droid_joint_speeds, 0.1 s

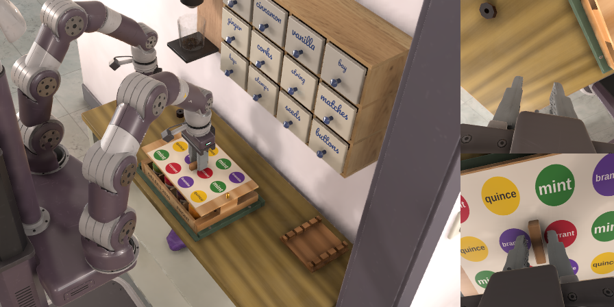R joints -23 11 28 95 -1 46 24, 411 -39 106, 2 0 -100, 0 -100 0, 28. L joints 7 8 18 105 0 49 -52, 412 233 139, 1 0 -100, -70 -71 0, 39. Torso joints 546. Base. Camera -298 -1073 1357, 45 56 -70, 81 -59 4

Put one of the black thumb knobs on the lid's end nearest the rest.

[0.26, -0.29, -0.09, 0.15, 0.10, 0.18, -0.24, 0.70, 0.08, -0.13, 0.07, 0.17, 0.20, -0.20, 0.16, 0.59, 0.000, 0.000, 0.000, 0.00]
